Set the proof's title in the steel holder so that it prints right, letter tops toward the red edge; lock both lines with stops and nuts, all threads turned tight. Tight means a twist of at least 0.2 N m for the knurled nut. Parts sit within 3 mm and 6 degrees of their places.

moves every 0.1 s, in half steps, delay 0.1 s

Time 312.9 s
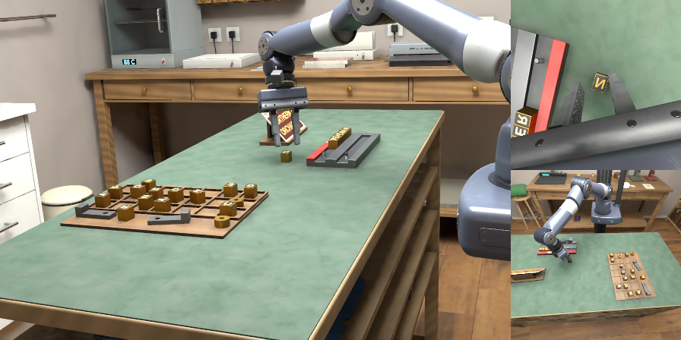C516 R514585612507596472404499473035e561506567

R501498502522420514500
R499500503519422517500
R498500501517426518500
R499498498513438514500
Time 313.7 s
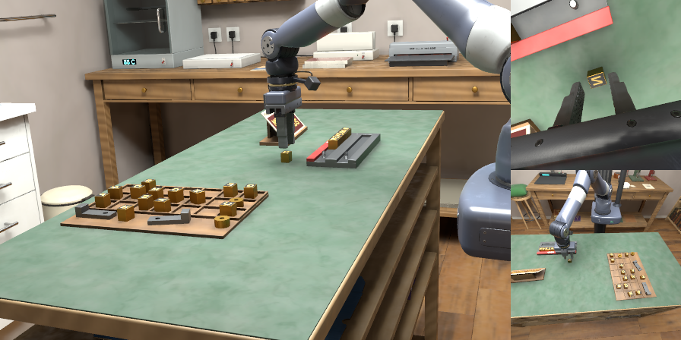C516 R513585613501600499463500407035e562488557

R502498499500498500500
hold
hold
R503502497
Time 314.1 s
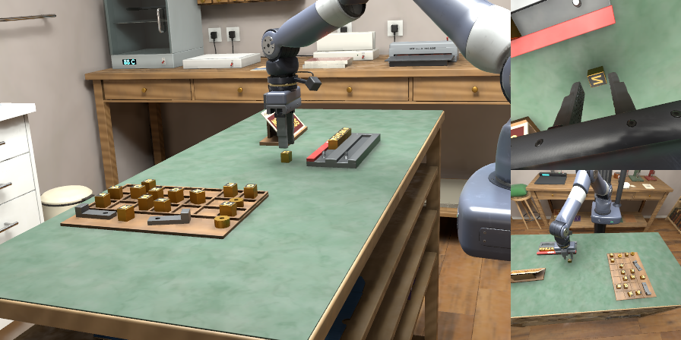C516 R513585613501600500464500407035e563488557

R502508495501502502500
R502516495
R501520497
R502520499
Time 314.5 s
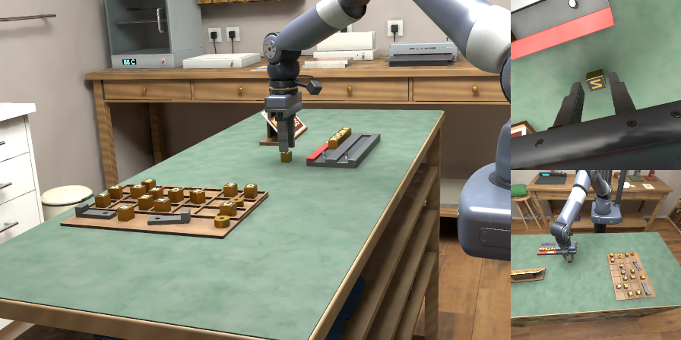C516 R514588612500600500463500407035e563488557

R502514499
R502510499
hold
hold
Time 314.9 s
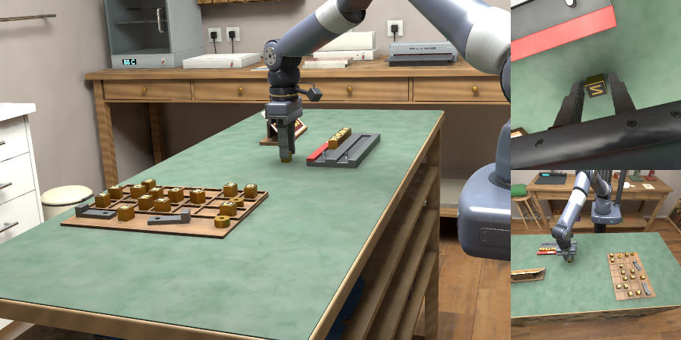C516 R514591613500600500463500407035e562490558

R501498497500500500465
hold
hold
hold
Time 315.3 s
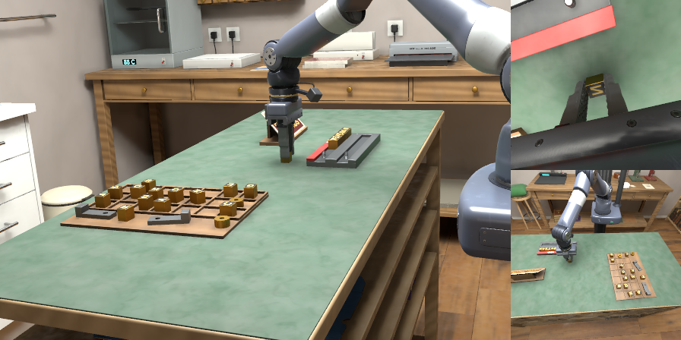C516 R513591612500600500463500407024e562490558

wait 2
R502484499
R502466499
R504444501500502500500
R506434500500508500500
